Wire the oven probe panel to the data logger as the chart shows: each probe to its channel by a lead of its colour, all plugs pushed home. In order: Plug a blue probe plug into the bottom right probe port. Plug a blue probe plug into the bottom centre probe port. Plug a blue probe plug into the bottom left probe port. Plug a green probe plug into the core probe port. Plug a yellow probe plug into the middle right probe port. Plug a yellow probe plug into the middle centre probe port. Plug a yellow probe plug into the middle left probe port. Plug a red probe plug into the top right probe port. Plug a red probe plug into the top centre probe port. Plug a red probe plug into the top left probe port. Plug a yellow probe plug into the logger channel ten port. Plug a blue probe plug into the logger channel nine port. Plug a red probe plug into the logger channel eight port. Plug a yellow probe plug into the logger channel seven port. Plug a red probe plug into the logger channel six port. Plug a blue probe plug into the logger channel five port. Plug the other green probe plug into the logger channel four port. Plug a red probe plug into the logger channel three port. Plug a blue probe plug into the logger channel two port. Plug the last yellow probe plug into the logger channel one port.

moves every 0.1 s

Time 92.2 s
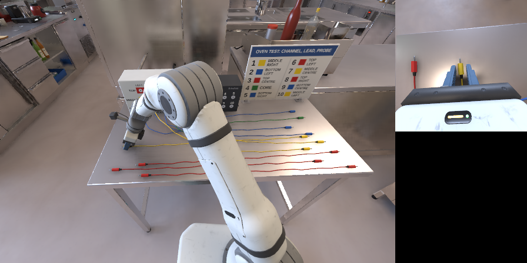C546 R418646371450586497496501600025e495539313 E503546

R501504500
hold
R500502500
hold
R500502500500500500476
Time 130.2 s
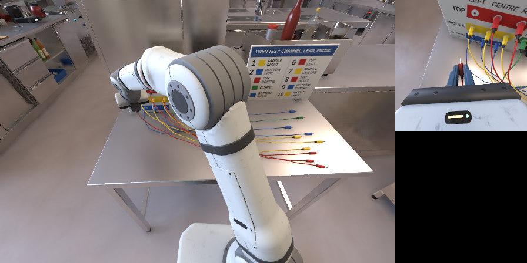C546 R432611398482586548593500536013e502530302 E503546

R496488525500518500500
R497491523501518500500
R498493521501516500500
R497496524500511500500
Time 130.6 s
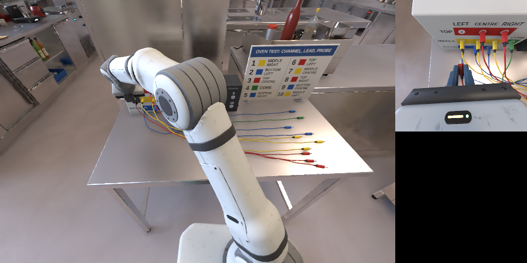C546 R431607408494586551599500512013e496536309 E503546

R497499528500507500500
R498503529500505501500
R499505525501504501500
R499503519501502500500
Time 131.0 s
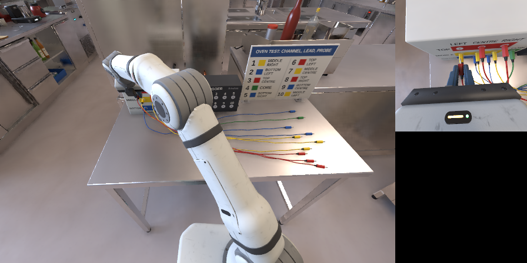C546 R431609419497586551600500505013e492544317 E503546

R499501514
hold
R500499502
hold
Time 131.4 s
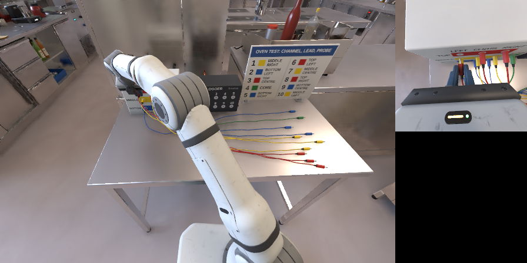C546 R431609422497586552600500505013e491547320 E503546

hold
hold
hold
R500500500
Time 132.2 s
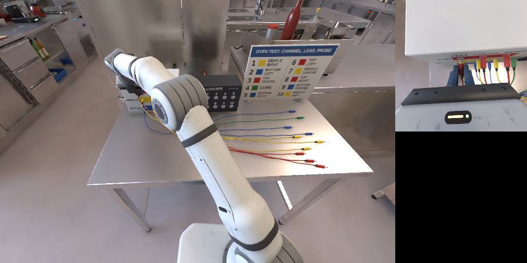C546 R430609425497586551600500505013e490549322 E503546

R500500509
R499501511
R499501512
R499501513
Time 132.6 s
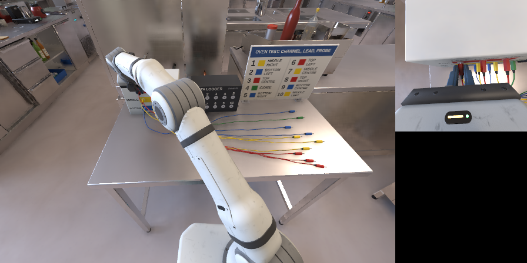C546 R430609428498586550600500505013e489553325 E503546

R499501512
hold
hold
R500501504
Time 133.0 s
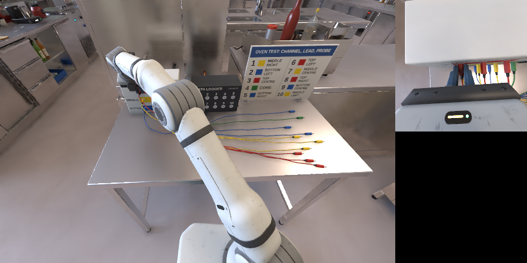C546 R430609429498587550600500505013e488554326 E503546

R500501500
R500501499
hold
hold
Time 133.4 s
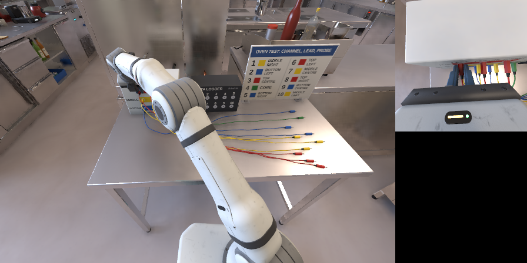C546 R430609428497586552600500505013e489552324 E503546

R500500500499500500512
R500500501
hold
hold
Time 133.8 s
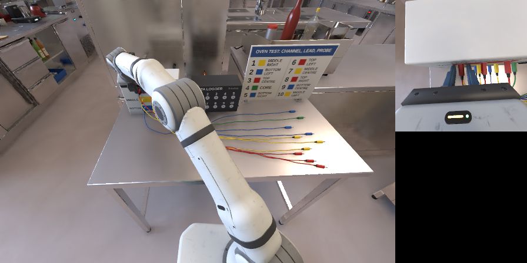C546 R430609428497586551600500505025e489553324 E503546

hold
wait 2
R502492490
R507486482
R522486480501504500500
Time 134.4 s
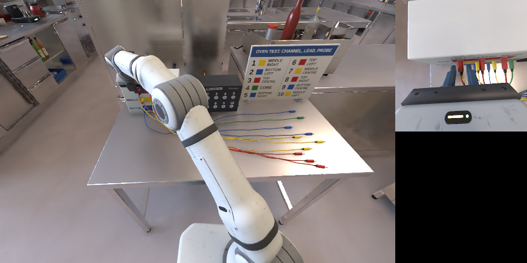C546 R432606425497586551600500505025e491548321 E503546

R539492484500508500500
R550496488499510500500
R554497489499510500500
R554498490500510500500
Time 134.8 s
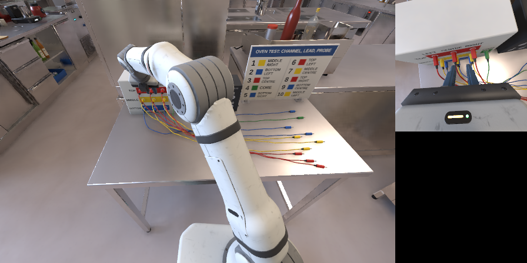C546 R451604418503586551600501492025e501536313 E503546

R555498490500511499500
R555498490500511499500
R554499490499510500500
R554499490499510500500
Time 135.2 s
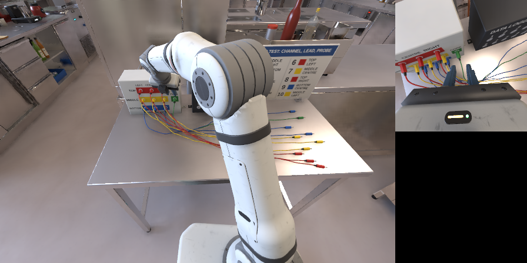C546 R474603414511586550597501477025e512528306 E503546

R554498489500511500500
R554498489500511499500
R554498490500511499500
R554499490499511500500
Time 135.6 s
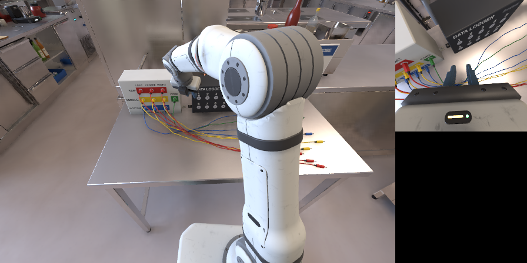C546 R498602409519586548592501462025e521523299 E503546

R554500489499511500500
R554500489500511500500
R554501490500512499500
R554502490500512499500
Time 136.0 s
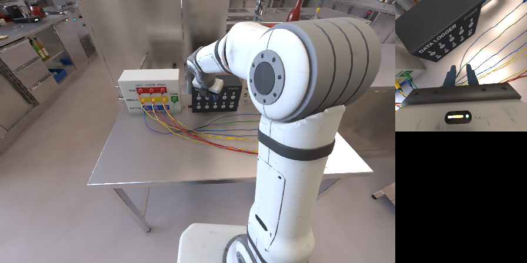C546 R521603404527586544585501447025e529520294 E503546

R554503490500512500500
R554504489500512500500
R554505489499513500500
R553507489499513499500
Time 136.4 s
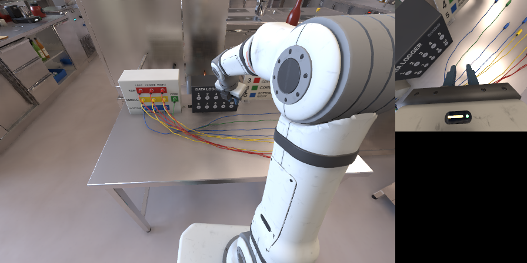C546 R541604399533586539575501434025e534518290 E503546

R553509489500512499500
R553510489500512500500
R553511489500512500500
R552513490500513499500
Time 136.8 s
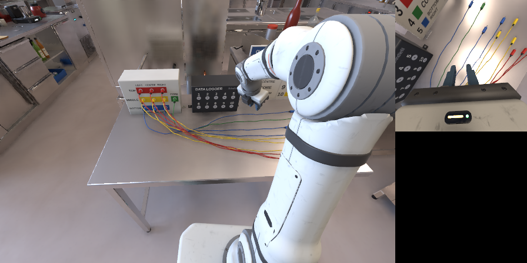C546 R567609394540586531560501420025e539518291 E503546

R551516490500513499500
R550519489500514500500
R549520489500514500500
R549521490500514499500
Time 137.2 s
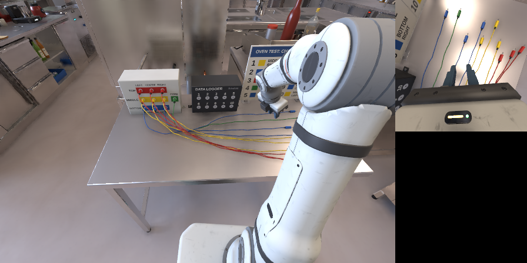C546 R589617388545586522543501410025e545520295 E503546

R549521490500514499500
R549522490500515500500
R547521490500515500500
R541521491500513499500
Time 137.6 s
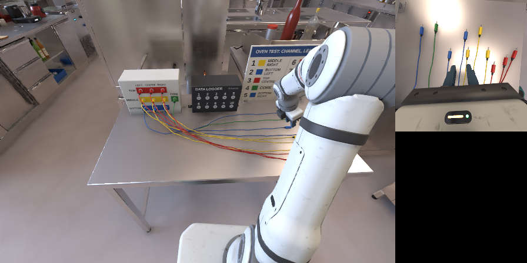C546 R610626384549586512522501403025e553524303 E503546

R533521493499511499500
R522520496500510500500
R513519498500508500500
R505512499500505499500
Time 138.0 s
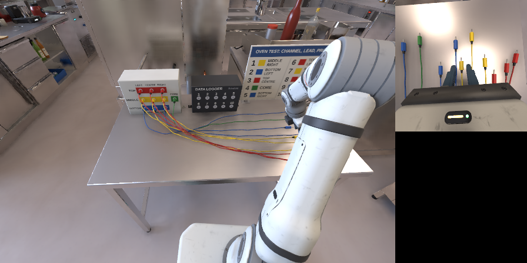C546 R620635381550587504507500400025e559529310 E503546

R501504500
R500500500500500500500
hold
hold
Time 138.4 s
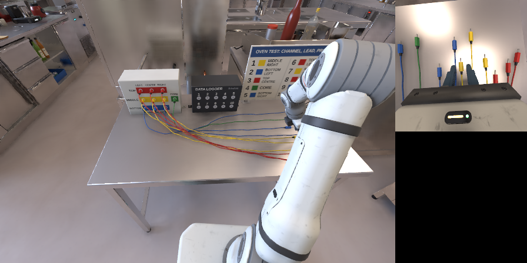C546 R621636381551586503506500400025e560530311 E503546

hold
R502509501
R504519502500501500500
R504522502
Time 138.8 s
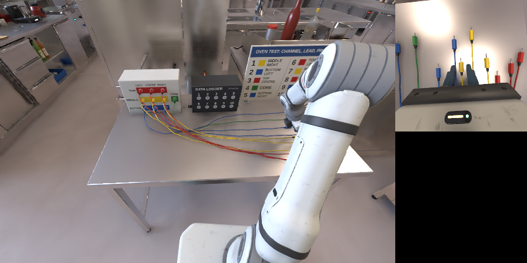C546 R622640382550586503505500400025e561531313 E503546

R502517500500501500500
R500509499
R500503500
hold
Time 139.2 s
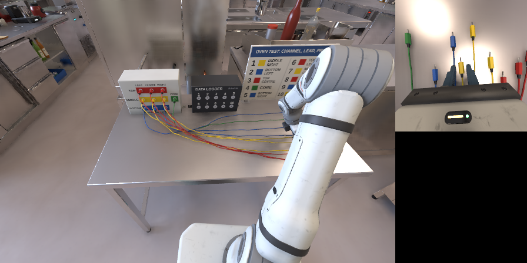C546 R622645382550586502504500400025e562533316 E503546

hold
hold
R501503500
R502505500500500500476
R502505500
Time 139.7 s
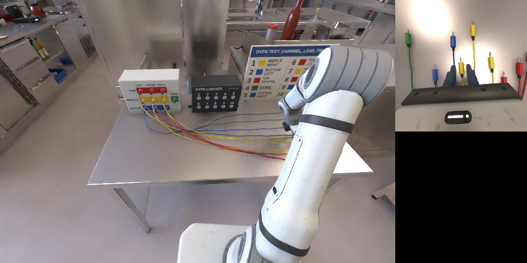C546 R623645382551586503505501400023e563534316 E503546

hold
hold
hold
hold
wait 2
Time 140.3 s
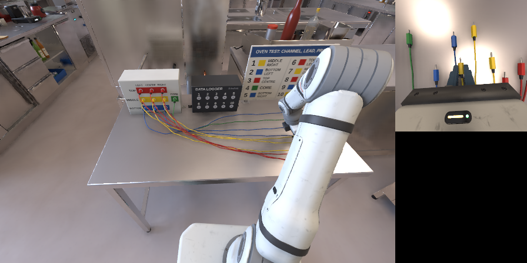C546 R623645382551586504505501400013e563534316 E503546

R498492498499498500500
R493480499499495500500
R485473503500490500500
R478474507500486500500
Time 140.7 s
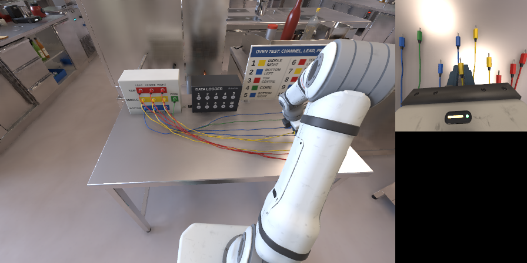C546 R618637383550586508515501401013e560530311 E503546

R472476509499483500500
R469476511500481500500
R467476511500480500500
R468477511500481500500
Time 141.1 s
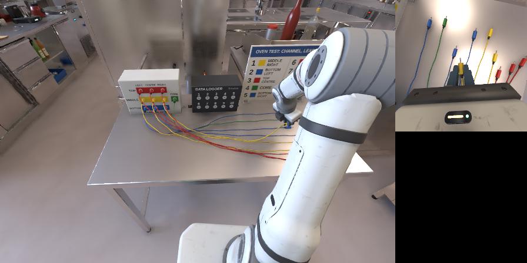C546 R605627388546586522542500409013e552524303 E503546

R467480511500481501500
R467483510500481501500
R467487511500481500500
R467491511500481500500
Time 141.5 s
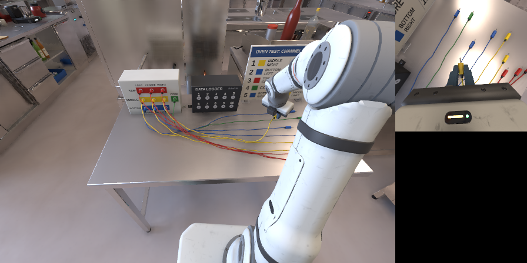C546 R591620393538586534566500425013e547521297 E503546

R467496511500481500500
R467500510500480500500
R467504510501480501500
R467508510501481501500
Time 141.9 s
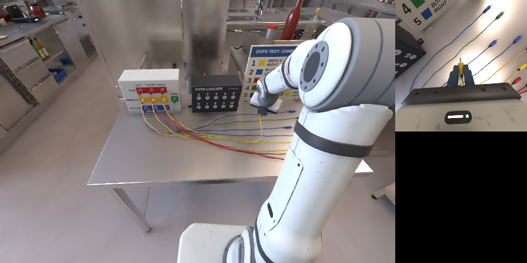C546 R577621398527586544585500447013e545520295 E503546

R467512510500481500500
R466516510500481500500
R466518510500481500500
R466518509500481500500
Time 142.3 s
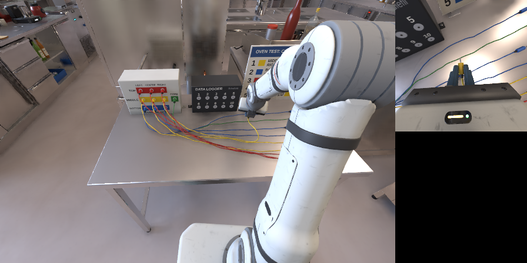C546 R562628402514586549596500473013e543521298 E503546

R469517510500481500500
R473516511500482501500
R479514516500486501500
R484512521501490500500
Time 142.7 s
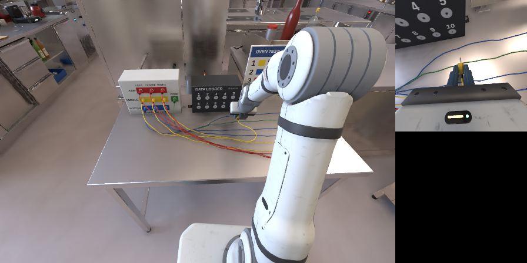C546 R551634409502586551600500496013e542524305 E503546

R490510524501493500500
R496507524500495500500
R499504521
R499501515500499500500
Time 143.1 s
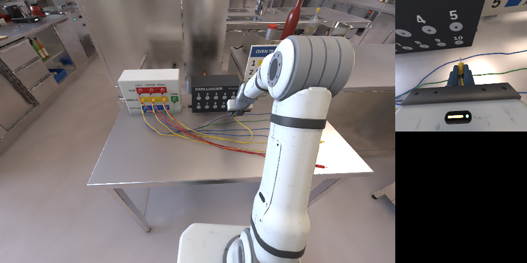C546 R550637418499586551600500502013e543529314 E503546

R499500507
R500499502
hold
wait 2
R501500506
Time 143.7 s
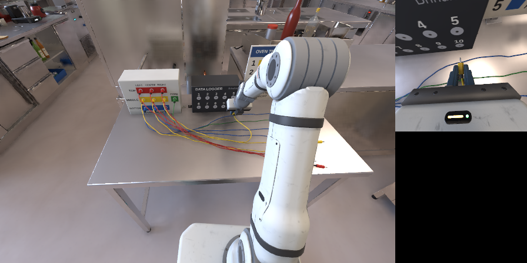C546 R550637419499586551600500502013e543530315 E503546

R502499512
R502500514
R500500511
R499499506
